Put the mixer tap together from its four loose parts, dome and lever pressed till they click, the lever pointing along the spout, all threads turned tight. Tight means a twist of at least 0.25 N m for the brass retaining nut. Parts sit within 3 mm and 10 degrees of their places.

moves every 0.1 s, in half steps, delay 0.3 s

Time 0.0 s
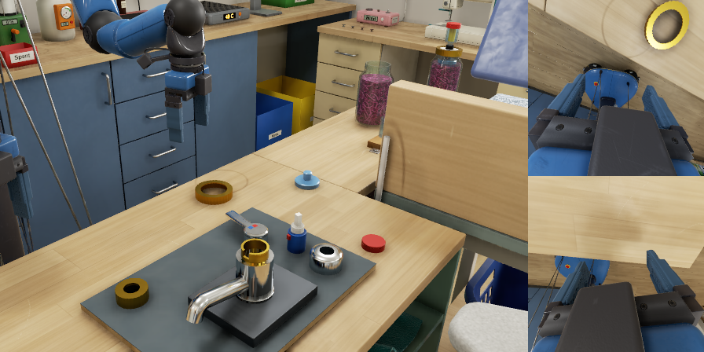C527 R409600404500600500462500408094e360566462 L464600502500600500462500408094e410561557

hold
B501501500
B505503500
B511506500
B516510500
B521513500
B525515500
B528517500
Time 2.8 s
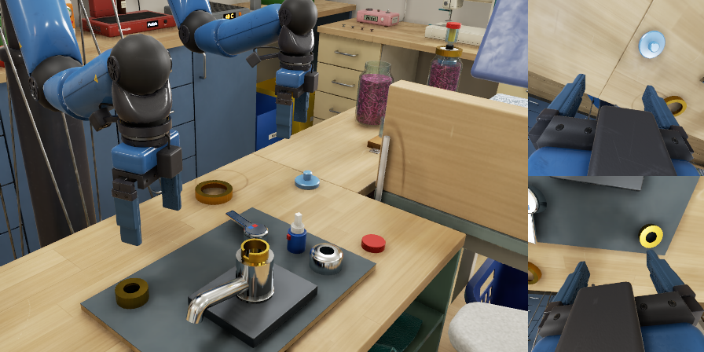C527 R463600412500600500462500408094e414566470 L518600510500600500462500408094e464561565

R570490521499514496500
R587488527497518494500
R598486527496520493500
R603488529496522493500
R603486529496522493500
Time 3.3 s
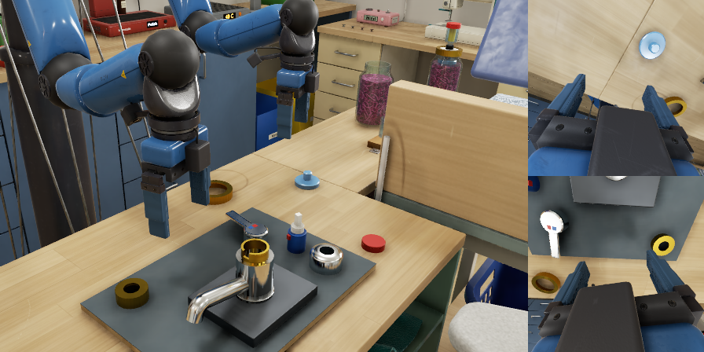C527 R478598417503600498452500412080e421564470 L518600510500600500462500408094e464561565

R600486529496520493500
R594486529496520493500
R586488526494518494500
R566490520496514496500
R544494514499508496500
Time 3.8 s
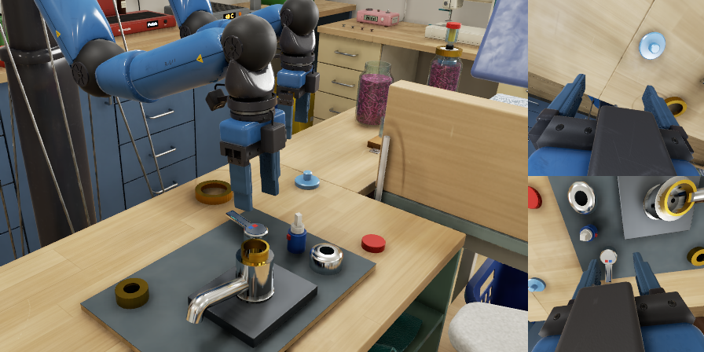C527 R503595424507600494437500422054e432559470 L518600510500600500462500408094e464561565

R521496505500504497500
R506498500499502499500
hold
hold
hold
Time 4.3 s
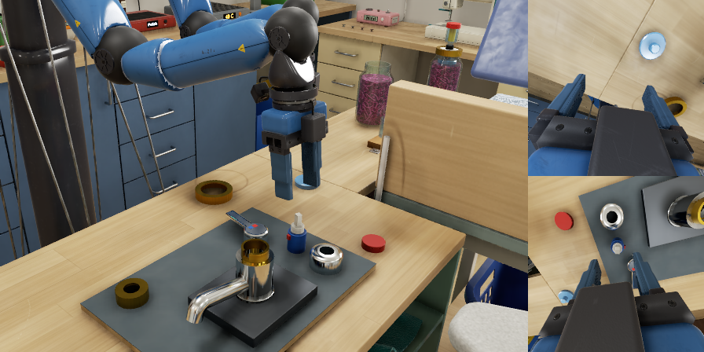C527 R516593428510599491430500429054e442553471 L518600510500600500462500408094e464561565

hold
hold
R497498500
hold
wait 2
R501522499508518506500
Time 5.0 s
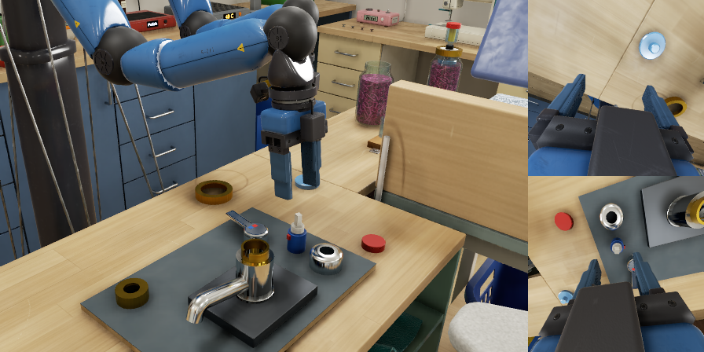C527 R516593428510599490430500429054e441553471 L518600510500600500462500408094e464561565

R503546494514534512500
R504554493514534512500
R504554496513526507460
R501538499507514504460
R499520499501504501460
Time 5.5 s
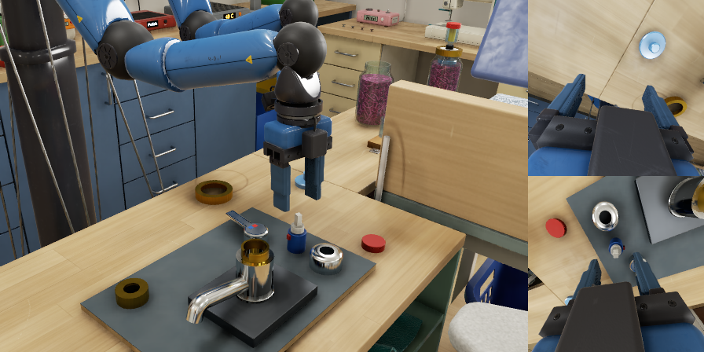C527 R516600427503600496419500441054e444551469 L518600510500600500462500408094e464561565

R499506501
R499500501500500500460
R500498500500500500472
hold
R500500500
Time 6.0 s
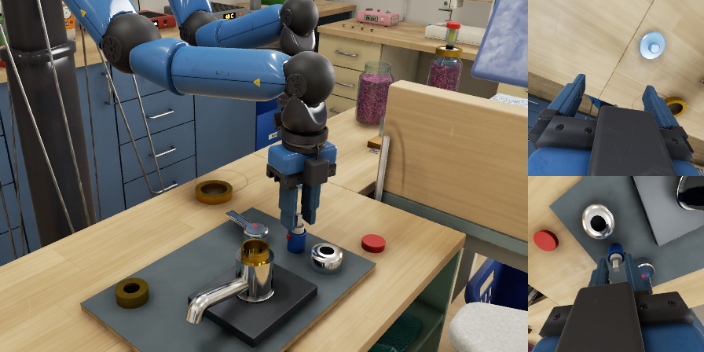C527 R516607427499600500414500449021e447547466 L518600510500600500462500408094e464561565

hold
hold
R497474497
R495446489500496500500
R481426463500488500500
R467418437500480500500
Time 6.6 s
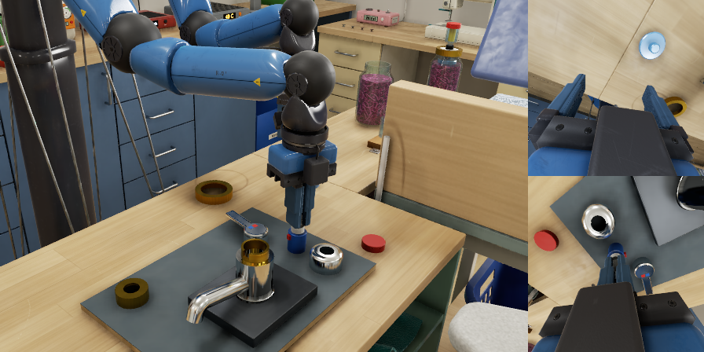C527 R517607427500600500414500449008e447547466 L518600510500600500462500408094e464561565

R461416421500476500500
R459420417500476500500
R456440414501476501500
R458464416501476501500
R466490430500480500500
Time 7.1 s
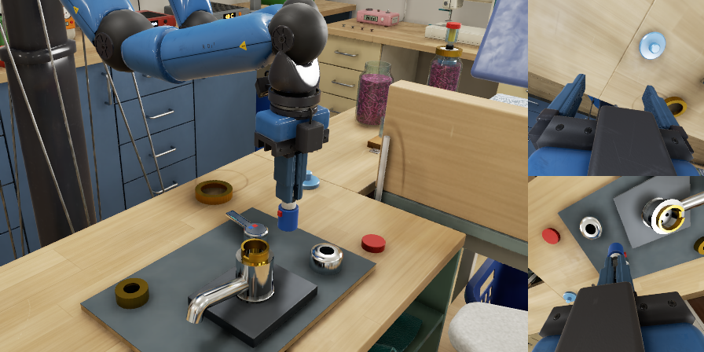C527 R511588415500600500422500438008e446544460 L518600510500600500462500408094e464561565

R477506453497488500500
R489508477
R497502494
R499498501500500500500
R499498501
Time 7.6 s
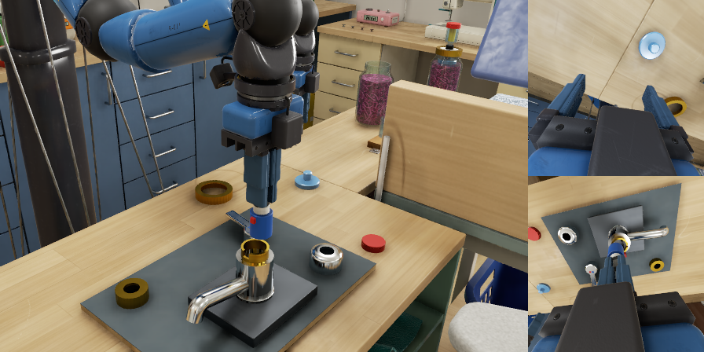C527 R501580394500600500435500424008e444537448 L518600510500600500462500408094e464561565

R500500500
R497512503500498500500
R493520507500496500500
R493522507
R498516504
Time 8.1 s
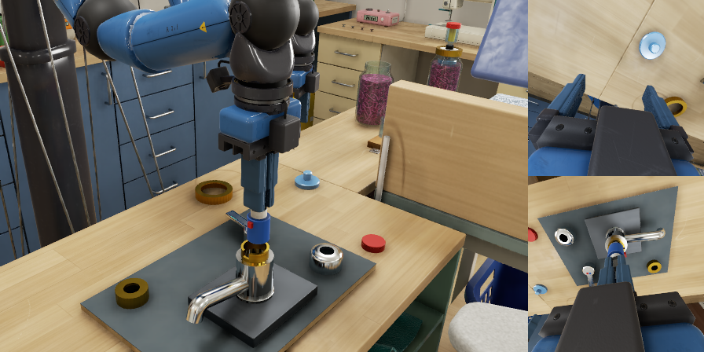C527 R501581394500600500435500424008e444537448 L518600510500600500462500408094e464561565

R501508501
hold
hold
hold
R499514501
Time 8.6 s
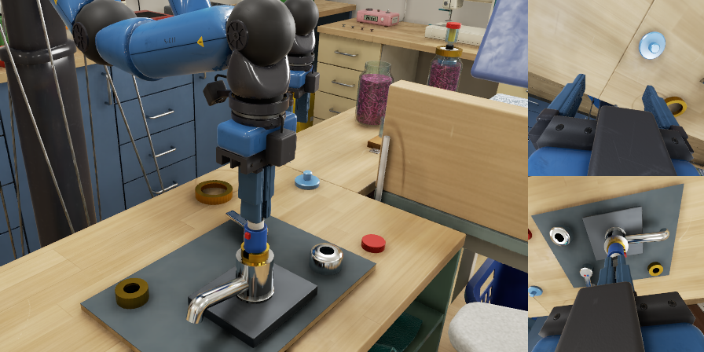C527 R500585395500600500437500423008e443539449 L518600510500600500462500408094e464561565

R499528501
R500532500
R500528500
R500516500
R499506501
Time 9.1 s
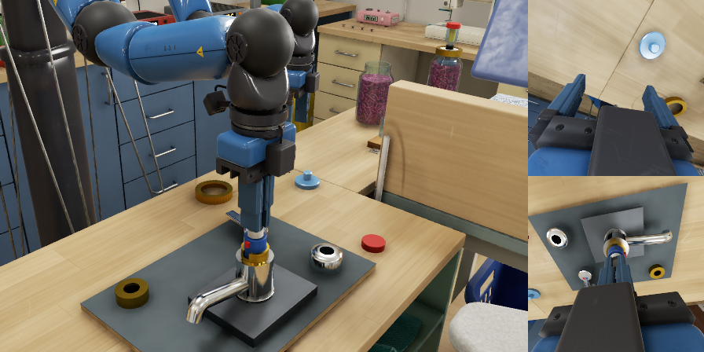C527 R500589395500600500437500423008e443540449 L518600510500600500462500408094e464561565

hold
hold
R500502500500500500520
R500500500
hold
hold
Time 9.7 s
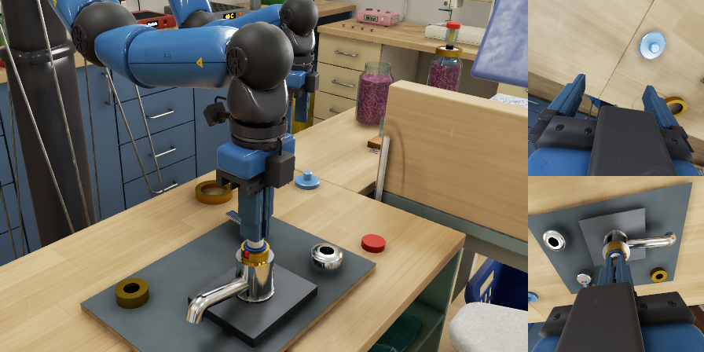C527 R500592395500600500437500423008e442540449 L518600510500600500462500408094e464561565

hold
R499498501
hold
hold
hold
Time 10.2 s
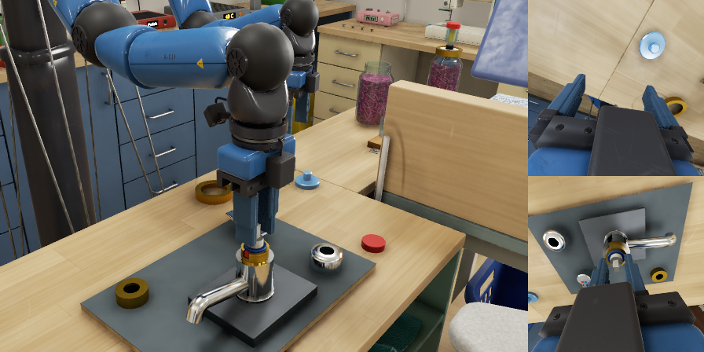C527 R500592395500600500437500423028e442540450 L518600510500600500462500408094e464561565

R499476501500500500536
R492454500500496500500
R458452499500490500500
R422466500500486500500
R407500501500484500500
R404534501501482501500
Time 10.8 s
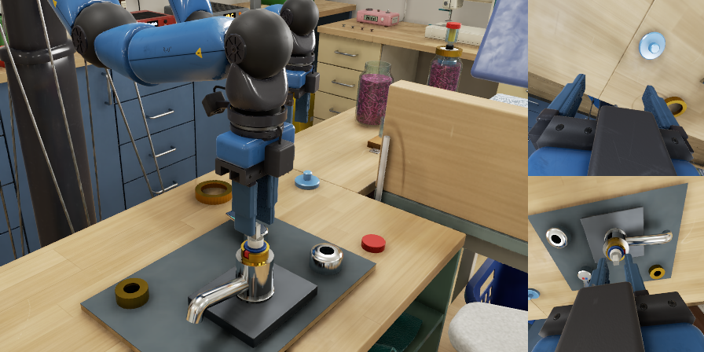C527 R499587395500600500438500422028e442540449 L518600510500600500462500408094e464561565

R408558502501482501500
R414566502500482500500
R418566501500484500500
R426558501500486500500
R443544502500488500500
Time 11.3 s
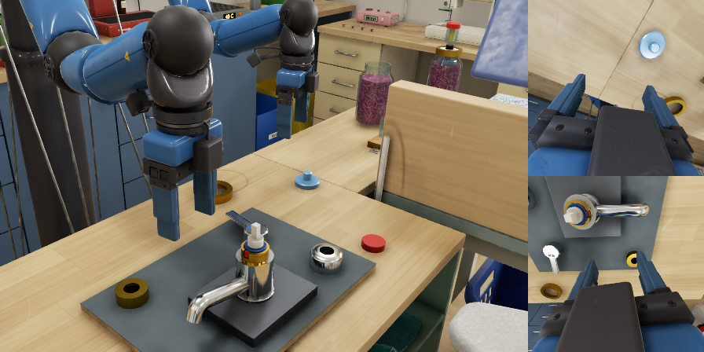C527 R476590394500600500450500413064e427554454 L518600510500600500462500408094e464561565

R462528501500492500500
R482514501
hold
hold
hold
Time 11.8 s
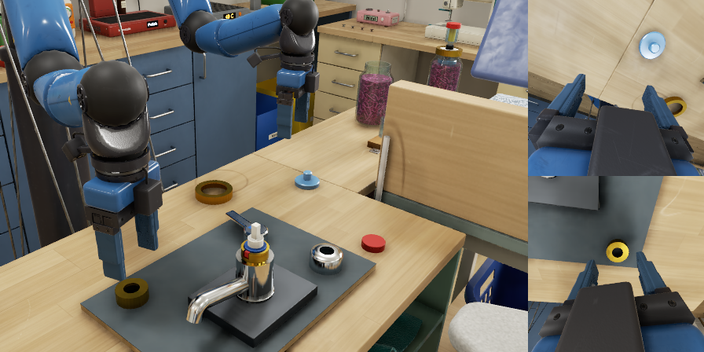C527 R458604394501600500462500408064e415562460 L518600510500600500462500408094e464561565

R500522500500480500500
R500544500500464500500
R499554501500466500500
R499552501499474501460
R500538500499486501460
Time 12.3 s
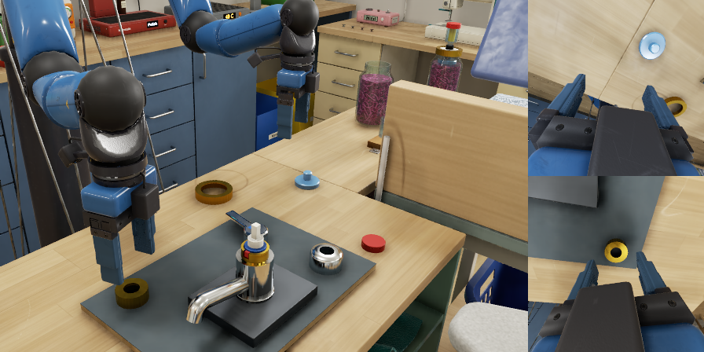C527 R458607394501600500467500405064e415562460 L518600510500600500462500408094e464561565

R500520500500496500460
R500506500
R500502500500500500460
R500500500500500500490
R500500500500500500490
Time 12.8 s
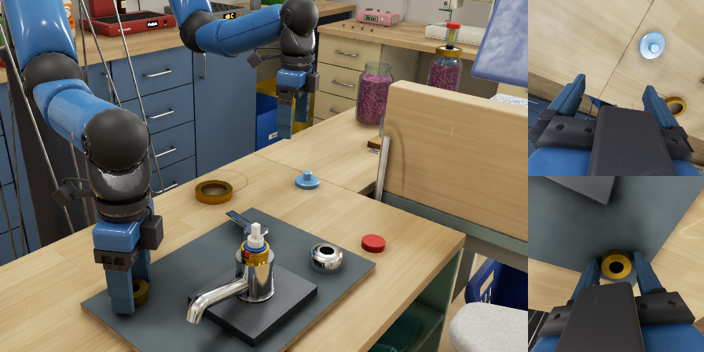C527 R458618394500600500487500401050e415563462 L518600510500600500462500408094e464561565

R500500500500500500490
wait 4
R504472502500496500500
R514444500500484500500
R538424499500450500500
R561418500500416500500
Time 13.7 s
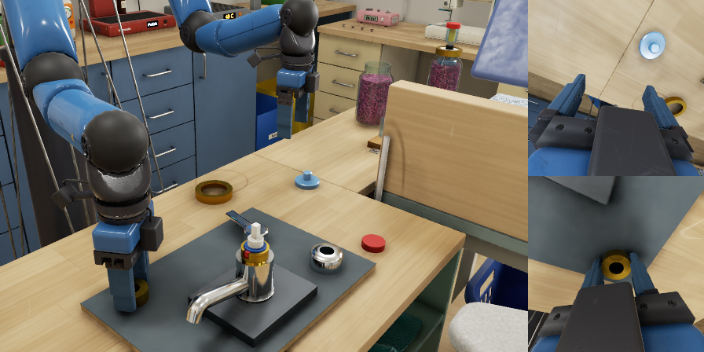C527 R458618394500600500487500401044e415563461 L518600510500600500462500408094e464561565

R575414500500400500500
R579414499500398500500
R579416499500398500500
R578422500500398500500
R582446499500398500500
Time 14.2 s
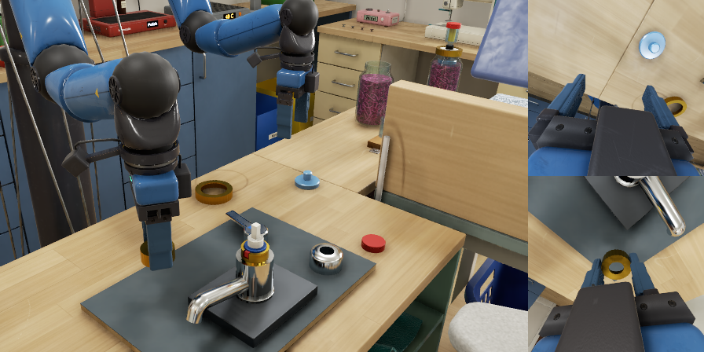C527 R470599394500600500542500409044e423557457 L518600510500600500462500408094e464561565

R585476499500404500500
R574498499500424500500
R555508500499448499500
R528506501500472497500
R506502500
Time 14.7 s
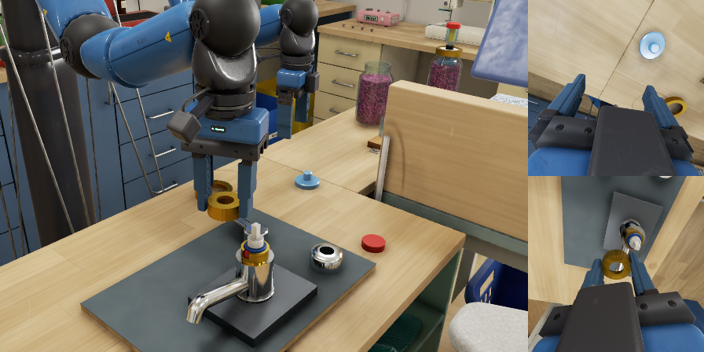C527 R493582394499600500599501483044e439543450 L518600510500600500462500408094e464561565

hold
hold
hold
hold
R500518500
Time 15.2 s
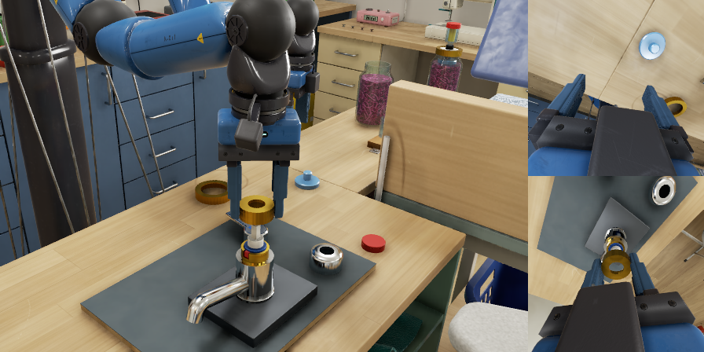C527 R500584394500600500600500508044e443539449 L518600510500600500462500408094e464561565

R500536500
R500542500
R500540500
R499532501
R499522501
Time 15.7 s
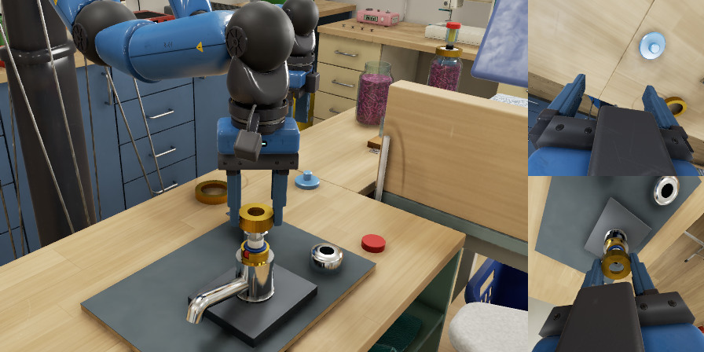C527 R500588394500600500600500508044e443540449 L518600510500600500462500408094e464561565

R500518500
R500516500499508501500
R500508500500550500500
R500504500500594500500
R500504500500614500500
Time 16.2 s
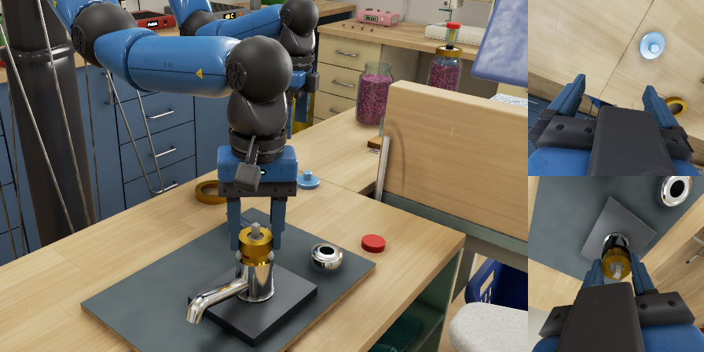C527 R500596394500600500600500508044e442540450 L518600510500600500462500408094e464561565

R500504500500618500500
R500504500500618500500
R500504500500618500500
R500504500500618500500
R500502500500618500500
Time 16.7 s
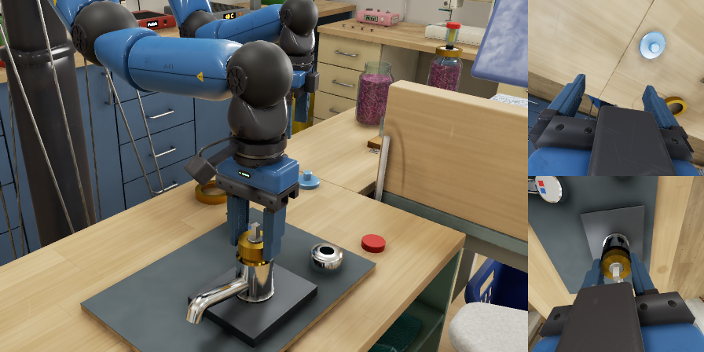C527 R500597394500600500574500432044e442540449 L518600510500600500462500408094e464561565

R500502500500618500500
R500502500500618500500
R500502500500618500500
R500502500500618500500
R500502500500618500500
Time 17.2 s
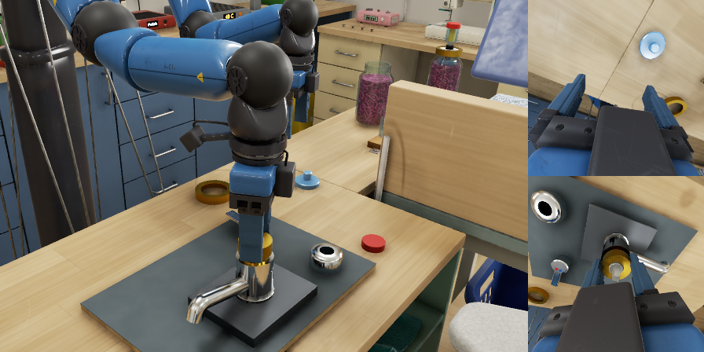C527 R500597394500600500461500408044e442540449 L518600510500600500462500408094e464561565

R500502500500616500500
R500502500500616500500
R500502500500618500500
R500502500500618500500
R500502500500618500500
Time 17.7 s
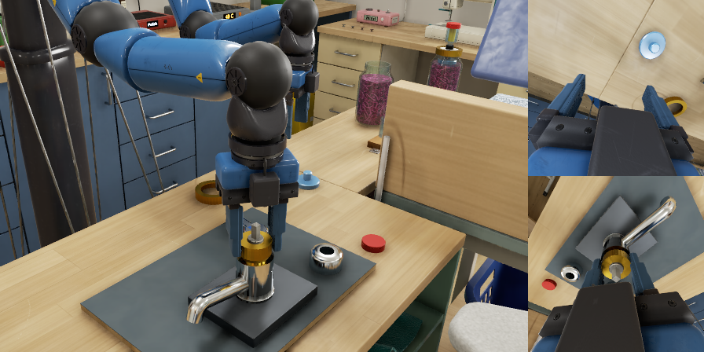C527 R500597394500600500400500495044e442540449 L518600510500600500462500408094e464561565

R500502500500618500500
R500502500500618500500
R500502500500618500500
R500502500500608500500
R500502500500566500500
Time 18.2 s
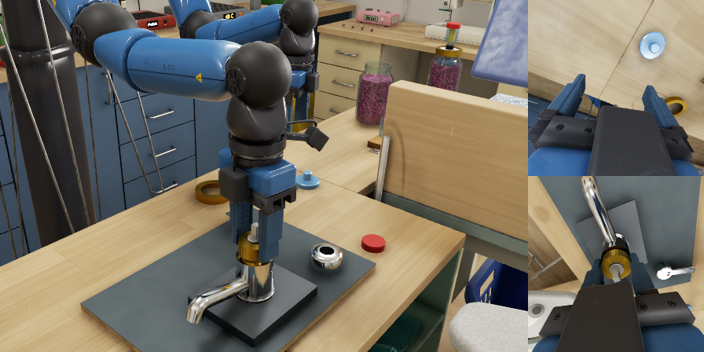C527 R500597394500600500443500582044e442540449 L518600510500600500462500408094e464561565

R500502500500524500500
hold
hold
R500502500500500500511
hold
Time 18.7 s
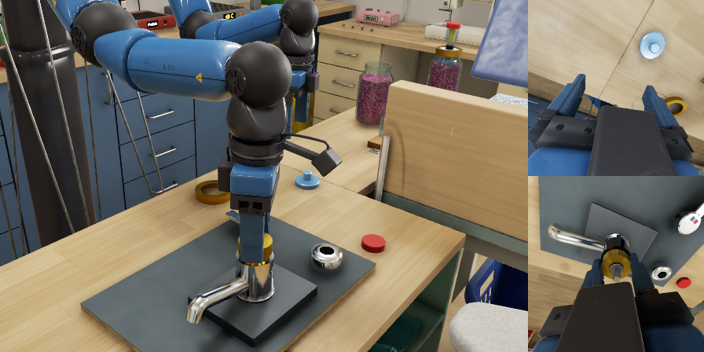C527 R500597394500600500514500599044e442540449 L518600510500600500462500408094e464561565

R500502500500498500500
hold
R500500500500490500500
R499498501500450500500
R499496501500406500500
R500498500500388500500
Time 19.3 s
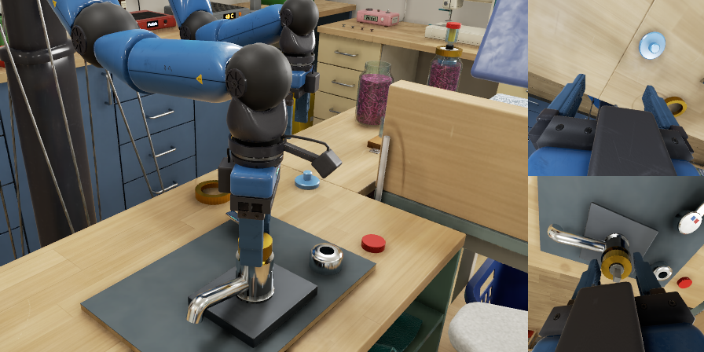C527 R500598394500600500514500599055e442540450 L518600510500600500462500408094e464561565

R500500500500384500500
R500500500500382500500
R500500500500382500500
R500498500500384500500
R499498501500382500500
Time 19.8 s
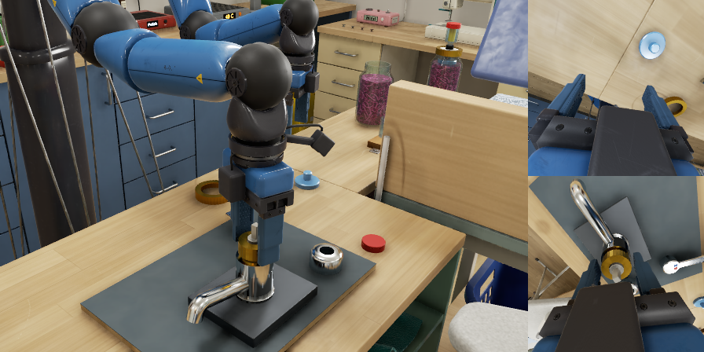C527 R500598394500600500437500578055e442540449 L518600510500600500462500408094e464561565

R499498501500382500500
R500500500500384500500
R500500500500384500500
R500500500500382500500
R500500500500382500500
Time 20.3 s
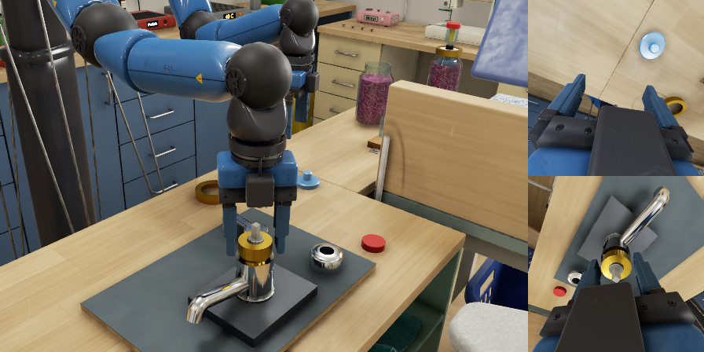C527 R500598394500600500403500477055e442540450 L518600510500600500462500408094e464561565

R500498500500382500500
R499498501500382500500
R499498501500384500500
R500500500500384500500
R500500500500382500500
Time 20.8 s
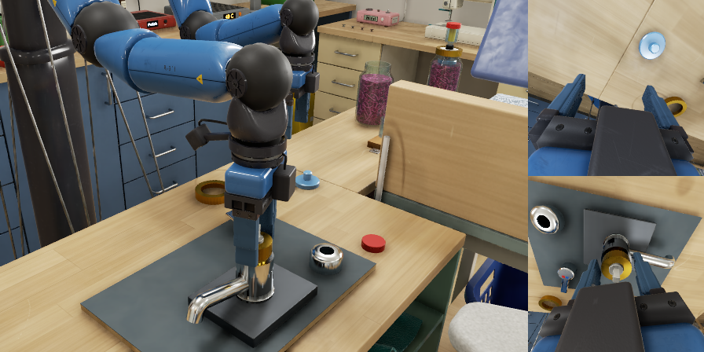C527 R500598394500600500478500402055e442540449 L518600510500600500462500408094e464561565

R500500500500382500500
R500498500499382499500
R500498500499384499500
R499500501500392500460
R499500501500432500460
